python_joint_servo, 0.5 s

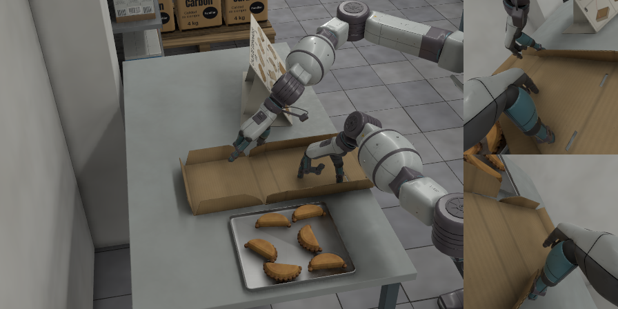R joints 134 49 -104 99 56 -49 29, 893 -219 52, 25 -24 -94, 85 52 10, 76, tips 18 -7 153, 21 123 155, 9 55 93. L joints 121 33 -90 118 52 -71 64, 685 -70 22, 2 0 -100, -89 46 -1, 72, tips 21 5 153, 21 -120 155, 8 -54 93. Torso joints 293. Base. Camera 1153 1310 1195, -11 -79 -60, -98 17 -5
right.servo_j([2.331, 0.854, -1.816, 1.725, 0.986, -0.855, 0.504])
right.gripper.move(0.076)
right.move_thumb(0.018, -0.007, 0.153)
right.move_index(0.021, 0.123, 0.155)
right.move_middle(0.009, 0.055, 0.093)
left.servo_j([2.119, 0.569, -1.576, 2.060, 0.909, -1.239, 1.114])
left.gripper.move(0.072)
left.move_thumb(0.021, 0.005, 0.153)
left.move_index(0.021, -0.120, 0.155)
left.move_middle(0.008, -0.054, 0.093)
torso.move(0.293)
base.move(0.000, 0.000, 0.000)

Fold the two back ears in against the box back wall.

right.servo_j([2.352, 0.912, -1.822, 1.850, 0.941, -0.903, 0.572])
right.gripper.move(0.075)
right.move_thumb(0.025, -0.007, 0.154)
right.move_index(0.021, 0.122, 0.155)
left.servo_j([2.117, 0.568, -1.579, 2.056, 0.913, -1.238, 1.110])
left.gripper.move(0.070)
left.move_thumb(0.021, 0.003, 0.154)
left.move_index(0.021, -0.121, 0.155)
